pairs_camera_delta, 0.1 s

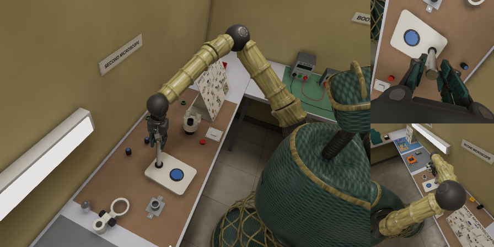R -124 87 1027, -7 69 72, -97 -23 12, 34. Base. Camera 1020, 7 -69 -72

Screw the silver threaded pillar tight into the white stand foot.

position x=+0 y=+0 z=+0 rotation rx=+1.1 ry=-10.6 rz=-11.1 | base forward=+0 left=+0 turn_left=+0.0
